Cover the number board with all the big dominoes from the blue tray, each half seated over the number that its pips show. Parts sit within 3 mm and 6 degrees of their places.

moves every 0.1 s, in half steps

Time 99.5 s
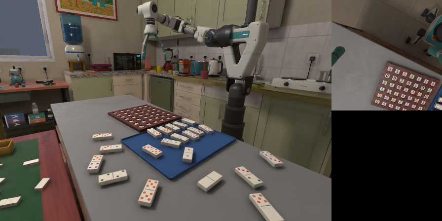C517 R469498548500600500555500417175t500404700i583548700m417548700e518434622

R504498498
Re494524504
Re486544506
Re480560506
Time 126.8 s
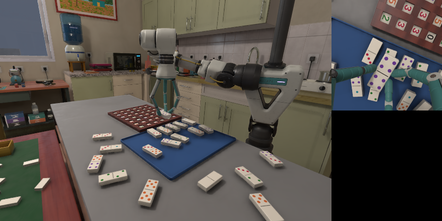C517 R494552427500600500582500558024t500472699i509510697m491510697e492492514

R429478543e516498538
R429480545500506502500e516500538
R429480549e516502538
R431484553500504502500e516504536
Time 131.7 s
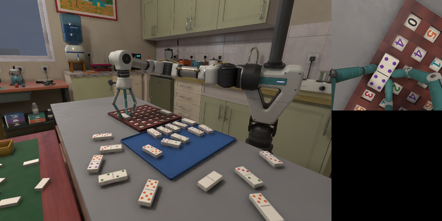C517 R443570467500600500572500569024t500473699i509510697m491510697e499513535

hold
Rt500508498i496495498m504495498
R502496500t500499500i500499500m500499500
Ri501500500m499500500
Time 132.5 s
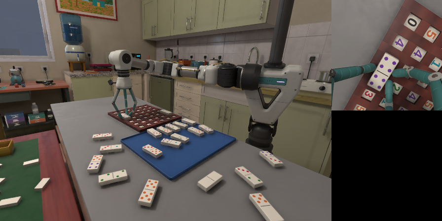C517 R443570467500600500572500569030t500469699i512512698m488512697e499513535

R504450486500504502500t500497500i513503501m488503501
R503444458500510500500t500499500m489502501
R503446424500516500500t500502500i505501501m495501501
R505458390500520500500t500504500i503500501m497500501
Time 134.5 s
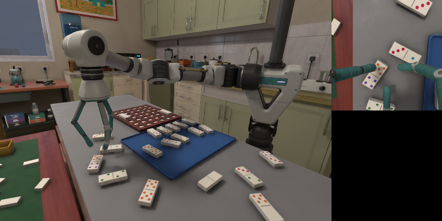C517 R445562371501600501598499519047t500470699i526515699m474515699e489510447

R503544454500512502500
R504532478
R504516494498504502500
R504504500
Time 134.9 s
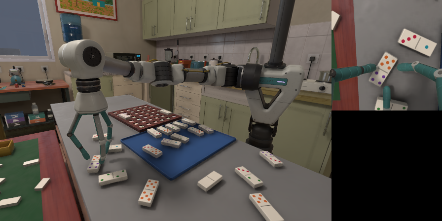C517 R445568365500600501599500514047t500470699i526515699m474515699e492512440

hold
hold
hold
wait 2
R506496504
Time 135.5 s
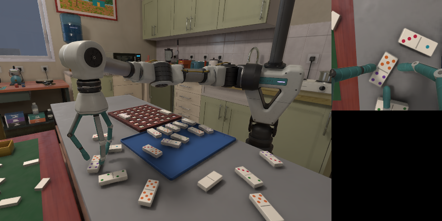C517 R445568365500600500599500514047t500470699i526515699m474515699e491512441

hold
hold
hold
hold
R502506498
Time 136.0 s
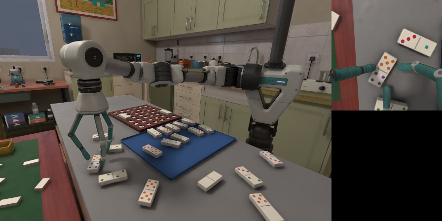C517 R445568366500600500599500514047t500470699i526515699m474515699e491512442

R500516496
R500522496
R502520498
R504512502
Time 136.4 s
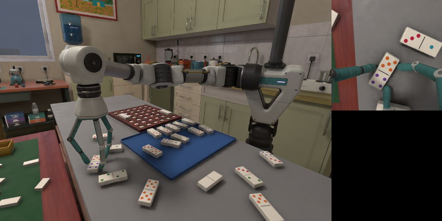C517 R445571365500600500599500514047t500470699i526515699m474515699e491514441

hold
hold
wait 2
R504498502t500502500i498499500m502499500
R504500502t500504500i496498500m504498500
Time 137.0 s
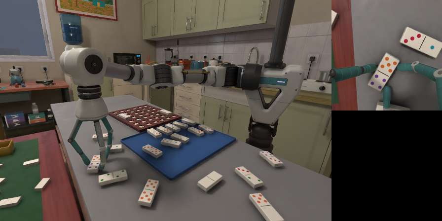C517 R445572365500600500599500514046t500470699i526515699m474515699e491514441

hold
Rt500504500i496498500m504498500
Rt500499500i496497500m499500500
Rt500500501i499499500m500499500
Rt500506499i494495498m507495498
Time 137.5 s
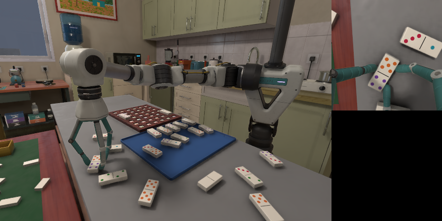C517 R445573365500600500599500514040t500472700i521513700m477514699e491514441

R502496500t500513497i488492496m514492496
R502492500t500515495i485490494m517490494
R504484500t500515495i487490495m511491496
R504468502t500517495i490489496m508489497
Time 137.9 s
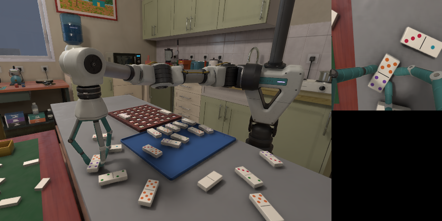C517 R445572365500600500599500514029t500475699i515512697m486512697e491514441

R506452508500504500500t500515496i493488497m505488498
R510436530500510500500i489489496m511490496
R515428558500518500500
R521436596500526500500
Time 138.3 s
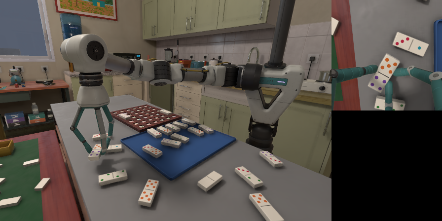C517 R446563369500600500600500508027t500475699i513512698m488512697e490511444

R528450624500530500500
R532468644500534500500m508489497
R534482654502534500500
R536490656502536498500
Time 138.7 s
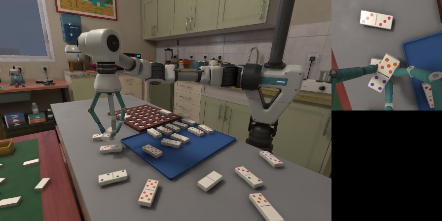C517 R449558391499600500600501490027t500475699i513512697m488512698e484514467

R536494656502536498500
R536496656500536498500
R536496656500534498500t500515497i492489496m507488496
R536496656502534498500
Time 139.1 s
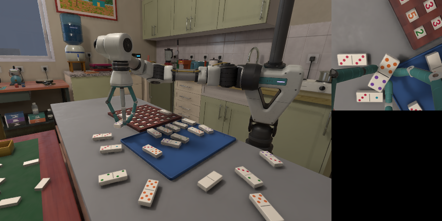C517 R454558412499600500596501474027t500474699i513512697m488512698e483516492

R536496656502534498500
R534496656502536498500
R534496656500536498500i493489497
R536496656500536498500
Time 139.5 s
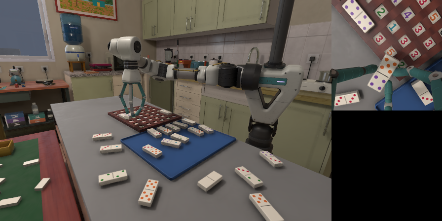C517 R458558437499600500590500456027t500474699i513511697m488511697e489515516

R536496654500534500500
R536500654502534500500e582480635
R534504652502534500500
R532512640502532498500t500516496i493488497m506489497
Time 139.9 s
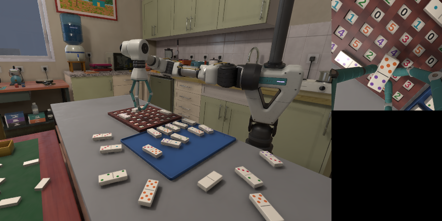C517 R463559461499600500580501440027t500474699i513511698m488511697e501512538

R527520622500528498500
R521528590500522498500
R515532562500518498500
R510524534
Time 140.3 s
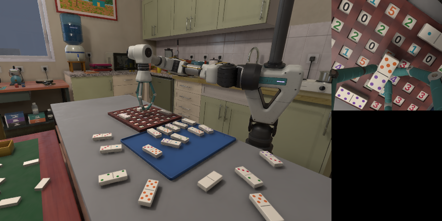C517 R466563477500600500571500430027t500473699i513511698m488511697e513510551

Ri494488496m506488496
hold
hold
hold
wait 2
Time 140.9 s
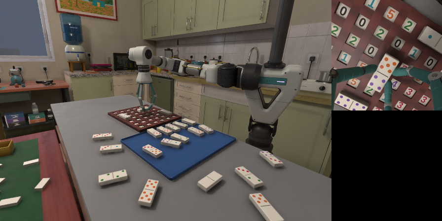C517 R467565479501600500569500428027t500473699i513511698m488511697e515509553

R502496498
R500498498i495488496m505488497
hold
hold
R502496500
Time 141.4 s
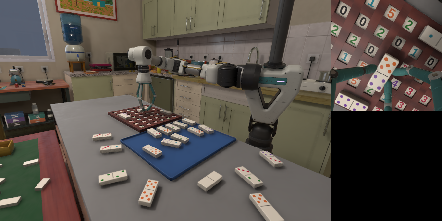C517 R467565479501600500569500428027t500473700i513510697m488510697e515509553

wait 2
R504508500
R504518500t500517495i496488497m504488497
R504526500
R502526500
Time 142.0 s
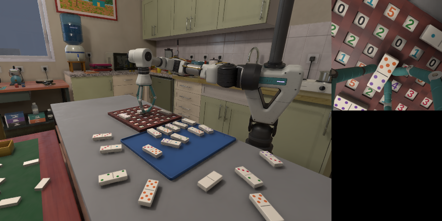C517 R467568479501600500569500428027t500473699i513510697m487510697e515509553

R502520500500500502500t500517496i490492496m509492496e500506500
R502514500
hold
hold
